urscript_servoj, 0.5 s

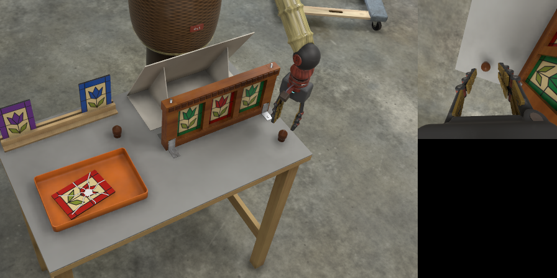R joints -4 49 31 51 -3 49 -110, 773 40 100, 0 -4 -100, -90 -43 1, 56. Torso joints 392. Base. Camera 1642 -870 1354, -54 38 -75, 48 87 9
servoj([-0.0666, 0.8466, 0.5470, 0.8862, -0.0474, 0.8555, -1.9206])
rq_move(146)
set_torso([0.392])
set_base([0.000, 0.000, 0.0000])

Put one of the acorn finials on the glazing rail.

servoj([-0.0543, 0.8815, 0.5438, 0.8634, 0.0164, 0.8313, -2.0042])
